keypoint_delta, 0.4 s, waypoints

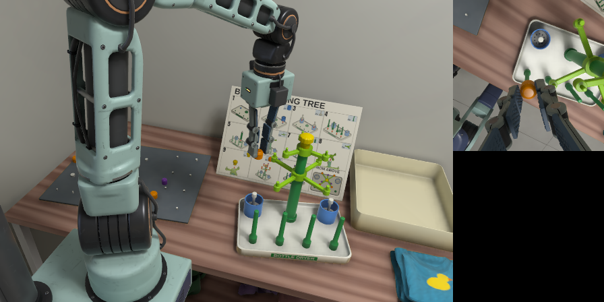R 101 452 680, 0 100 0, 86 0 51, 21. Base. Camera 747, 3 57 82, 100 -5 0

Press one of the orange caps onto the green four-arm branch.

R586486480517499514485499482 B500500500
